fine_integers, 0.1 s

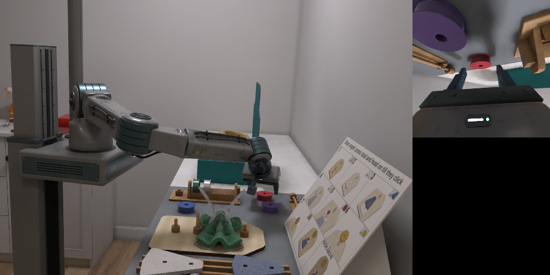R 648 66 41, 8 71 -70, -99 12 0, 70. Base. Camera 724 -1275 454, -20 96 -18, 98 21 4
64809,6561,4090,-16379,18438,6882,6987,0,0,0

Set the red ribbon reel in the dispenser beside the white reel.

64850,7027,2480,-16365,18441,6874,6987,-25,0,0
